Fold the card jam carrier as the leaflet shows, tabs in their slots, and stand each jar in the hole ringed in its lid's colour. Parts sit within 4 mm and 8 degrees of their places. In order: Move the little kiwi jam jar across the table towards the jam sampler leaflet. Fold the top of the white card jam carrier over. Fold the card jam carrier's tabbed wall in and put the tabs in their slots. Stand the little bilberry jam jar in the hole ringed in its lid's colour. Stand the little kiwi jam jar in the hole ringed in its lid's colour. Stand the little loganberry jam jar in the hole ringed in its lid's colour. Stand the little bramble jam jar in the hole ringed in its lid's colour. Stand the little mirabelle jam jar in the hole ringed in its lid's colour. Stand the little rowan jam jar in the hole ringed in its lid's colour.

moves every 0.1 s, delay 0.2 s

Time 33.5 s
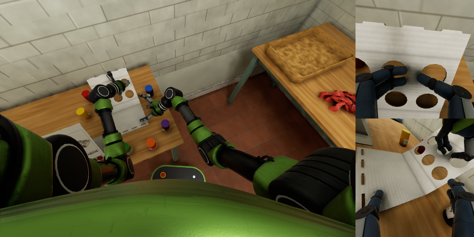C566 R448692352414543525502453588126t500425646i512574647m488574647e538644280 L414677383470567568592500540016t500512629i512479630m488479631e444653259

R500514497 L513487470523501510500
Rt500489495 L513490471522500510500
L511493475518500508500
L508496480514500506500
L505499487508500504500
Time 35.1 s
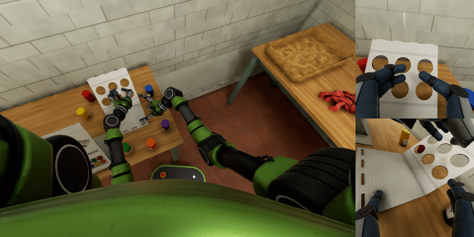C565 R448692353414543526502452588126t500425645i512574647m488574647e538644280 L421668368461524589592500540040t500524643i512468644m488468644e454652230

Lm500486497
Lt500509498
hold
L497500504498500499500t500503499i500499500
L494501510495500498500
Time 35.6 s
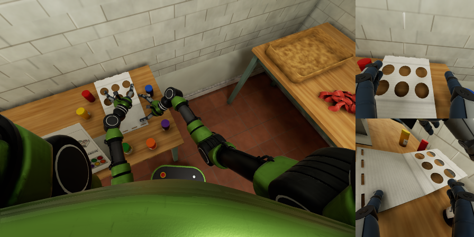C565 R448692353414543526502452588126t500425645i512574647m488574647e538644280 L421668368461524589592501540126t500572646i512427647m488426647e454652230

L489501518490501496500
L485503526485501495500
Rt500488494 L480503533481501493500
L477503537479501492500
L476503539477501492500
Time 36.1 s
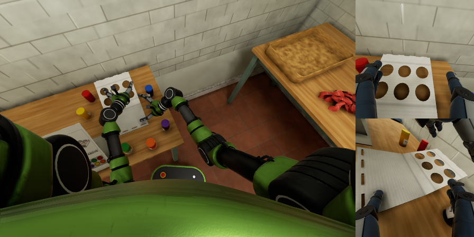C565 R448692353414543526502452588126t500425645i512574647m488574647e538644280 L418669374463536586592501539126t500575645i512426647m488426646e452653237

L475503540476501492500
L475503540476500492500
L475503540476500491500
L475503540476501491500
L475503541476501491500
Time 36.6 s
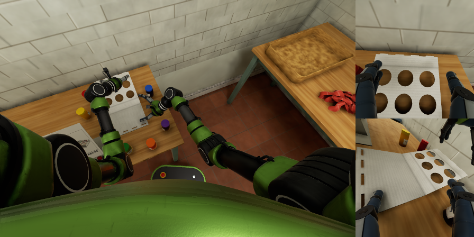C566 R448692353414543526502453588126t500425645i512574647m488574647e538644280 L408671390470564571593503537126t500575645i512426647m488426646e442653263

L475503541476501492500
L476503541476501492500
Rt500489495 L477506539478501492500
L479512535479501492500
L484521527483501494500
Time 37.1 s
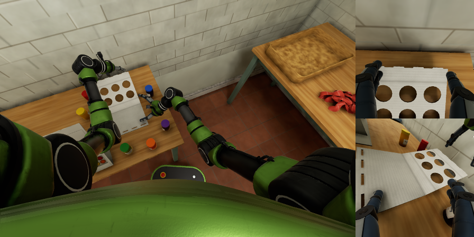C566 R448692353414543526502453588126t500425645i512574647m488574647e538644280 L400674404479585548594503535126t500575645i512426647m488426646e429641293

L490530517489501496500
L495535508494500497500
L498535502
L499528499499500500500
L500518499
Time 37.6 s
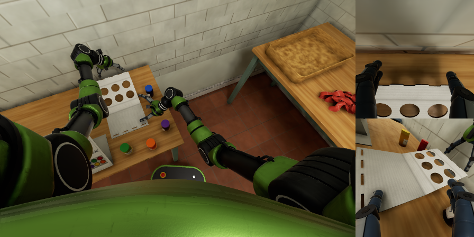C566 R448692352414543525502453588126t500424646i512574647m488574647e538644279 L394684414487595529594503533126t500575645i512426647m488426646e419622313

hold
hold
Rt500490494
hold
hold
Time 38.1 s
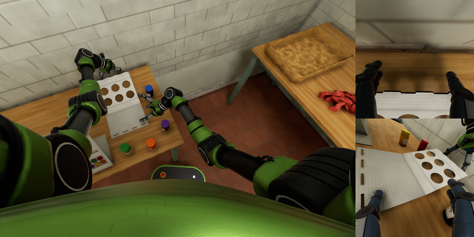C566 R448692352414543526502453588126t500424646i512574647m488574647e538644279 L393690414487595528594503533126t500575645i512426647m488426646e418620315

hold
hold
L500501500
hold
Rt500490496
L500500500
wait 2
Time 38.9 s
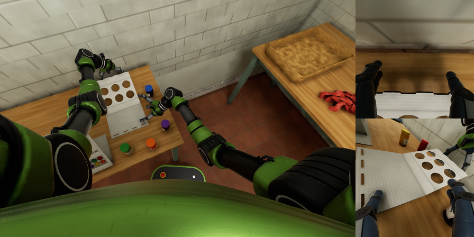C566 R448692352414543526502453588126t500425645i512574647m488574647e538644279 L393690414487595528594503533126t500575645i512426647m488426646e418620315

R500514497506500498500 L502497496
R499514497506499498500 L504494491
R499514497507498498500 L505486487
R499514497507498498500 L506477485
R499514497507498498500 L507468483
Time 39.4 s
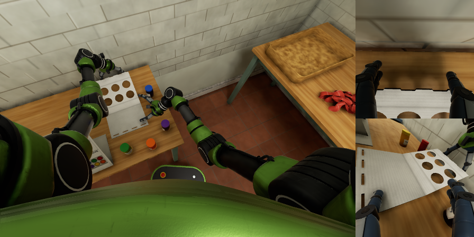C566 R448692352413543524501453588126t500425646i512574647m488574647e538644280 L394689413487595528594503533126t500575645i512426647m488426646e419622314

L509462478
R500514497507499498500 L512455470
L516451462
L519451454
L521454447
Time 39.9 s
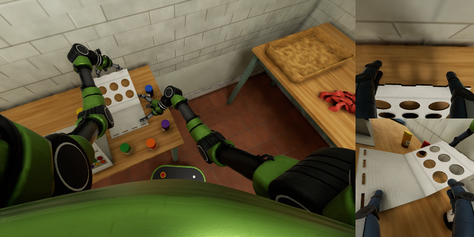C566 R448692352412543522498453588126t500425646i512574647m488574647e537643281 L397674405487595529594503534126t500576645i512426647m488426646e423631305

L522460441500501500500
L523466437501501501500t500499501
L524472435503501502500t500498501
Rt500490494 L525478433505501503500
L526485431505501503500
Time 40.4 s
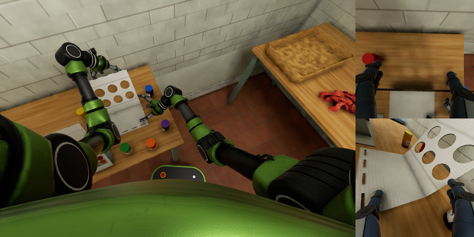C566 R448692353412543522498453588126t500425646i512574647m488574647e537643282 L406656383486594531594502534126t500576645i512426647m488426646e428641292

L526492430505501502500t500499500
L526499429
L526505430
L526512432499500500500t500501499
Rt500489496 L527518434496500499500
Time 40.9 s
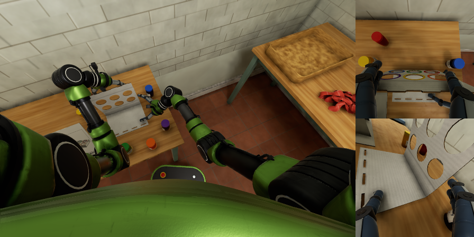C566 R447692353412543522498452588126t500425645i512574647m488574647e537643282 L416651356484591537594503534126t500574646i512426647m488426647e438651270

L526526437494500498500t500501500
L526533441492501497500t500501500
R500514497 L527542449490505497500
L529549458489509497500
L529555468490513498500
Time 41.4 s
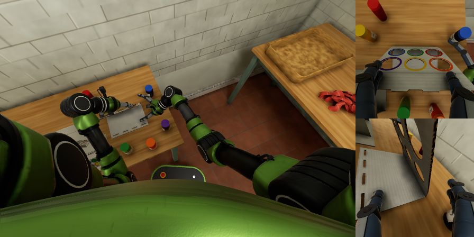C565 R447692353412543522499452588126t500425646i512574647m488574647e537643282 L427661330486594532594503533126t500575646i512426647m488426647e450654245

L528557477492515501500t500501500
Rt500490494 L523555486494517506500
L518549493496517511500
Rt500490493 L510540501497512515500
L505531507498506517500
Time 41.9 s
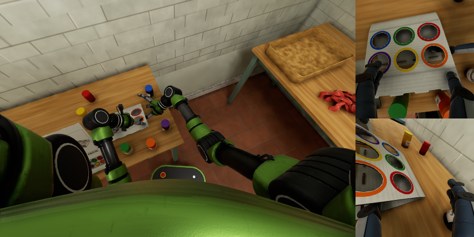C565 R447692353412543522498452588126t500425646i512574647m488574647e537643283 L438682319489597523599508514126t500576646i512426647m488426647e457651228

R501513498506501500500t500489494 L499525511498498516500
R502512498506502501500 L494520516498493513500
R503511498506502502500t500489495 L491513519500490509500t500496501
R503510498505502503500 L490508520501489505500
R503509498505501504500 L490506518501489503500t500493503
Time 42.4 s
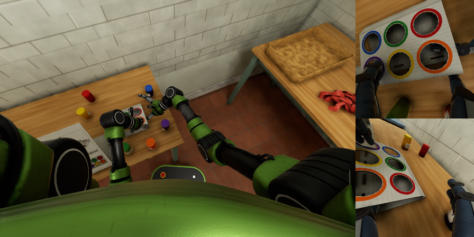C565 R448692353410539521500452588126t500425645i512574647m488574647e537643283 L439692322473594521596525509126t500580644i512426647m488426647e452651226

R504509498505501505500t500489496 L492504515501489502500t500493503
L494503510t500492503
R502508497 L496501506501494501500t500493503
L497500503
R501508497504500499500 Lt500494503
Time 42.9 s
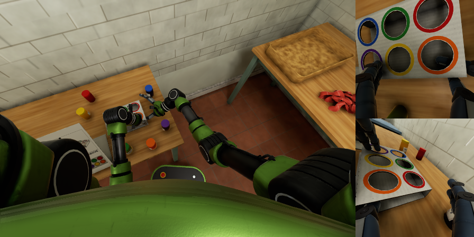C566 R449692353408532523505452587126t500424645i512574647m488574647e539644281 L437694327469593518594528519126t500577645i512426647m488426647e451652230

Rt500491495
hold
hold
R500509496504500497500 L499499500501502500500
R500509496504500496500t500492496 L500499498501505500500t500493502
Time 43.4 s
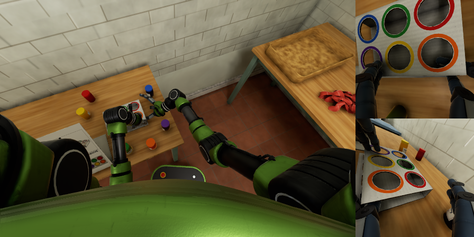C566 R449692353408530523506451587126t500424645i512574647m488574647e539644281 L436694327468593517594528521126t500576645i512426647m488426647e451652230

R498509496504500493500 L500498497500505501500
R497510496504500490500t500493496 L500497497t500496501
R498510495504503488500 L501496497500502501500t500502499
R499511495505505488500t500493496 L501497497t500505498
R502512495505508490500 L501498496500501500500t500505498
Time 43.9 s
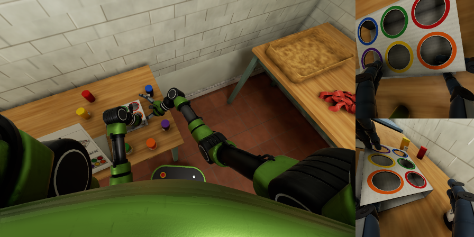C566 R448692353409535522503452587126t500424645i512574647m488574647e538644282 L437694326469593519595528516126t500569647i512426647m488426647e451652229

R503512496505508493500 L501499496t500505499
R503512497505506496500 L501500498t500504499
R502512497505504497500
Rt500491496 L500501501500500500500
hold
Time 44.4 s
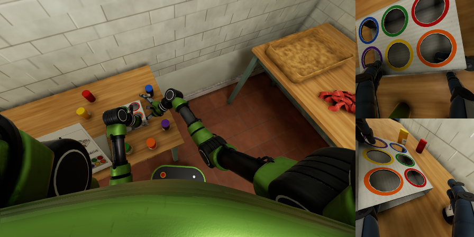C565 R449692353414543529505452587126t500426645i512574647m488574647e539645279 L437693325469593520595528515126t500575646i512426647m488426647e451652228

hold
hold
R503511498506501503500t500490496 L498501503500498500500
R505511498506501507500 L497502505500496500500
R505510498505501509500 L496503507501494500500
R504510498505501508500 L496503508501494500500
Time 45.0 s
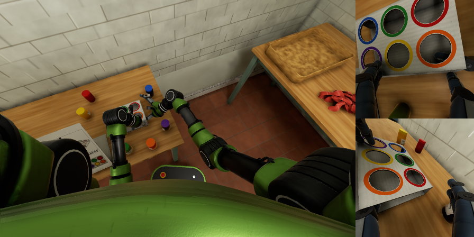C565 R449692352414541530508452587126t500425646i512574647m488574647e539646277 L437693325469593519595528515126t500576645i512426647m488426647e451652228

R503509498 L496502506501495500500
hold
L498500503t500499500
R500509496504500499500t500493496
Lt500498501
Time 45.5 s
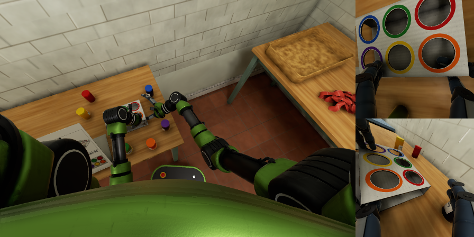C566 R450692353410531531513452587126t500423645i512574647m488574647e541646276 L436694327468593518594529520126t500577645i512426647m488426646e451652230

hold
Rt500493496 Lt500497501
Rt500494496 Lt500497501
hold
Lt500497502
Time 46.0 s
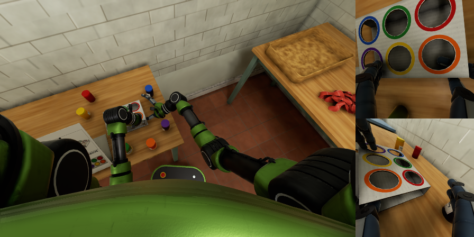C566 R450692353410531530513452587126t500424645i512574647m488574647e541646277 L436694327468593518594529519126t500577645i512426647m488426646e451652230

R501508497t500494497
Lt500496502
Rt500495498
R500508497504499498500
R499508497504498498500 Lt500495501
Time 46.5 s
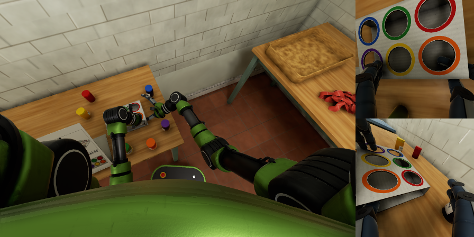C566 R450692353410531530513452587126t500424644i512574647m488574647e541646277 L436694327468593518594529519126t500577645i512426647m488426646e451652230

R499508497504498499500t500495498 L498501502502498498500
R500509497504499500500 L497503502502498497500t500495502
R501509497504500502500t500495498 L497504502502498496500
R502509498 L497504501
R501508498504501501500 L498504500501500497500m500503501
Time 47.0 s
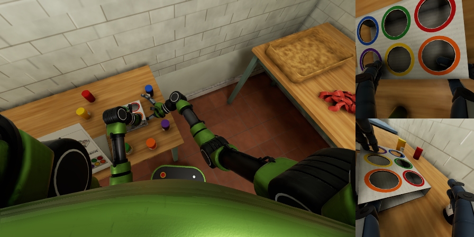C566 R450692352409529528511452587126t500425646i512574647m488574647e540646278 L436695327469593518594527519126t500575645i512426647m488424646e451652230

L498503500501502498500m500504502
L499503499501503498500
R500508498 L499502498500504499500m500506503
L500501498m500507503
L500500499500502500500t500499500m500508503
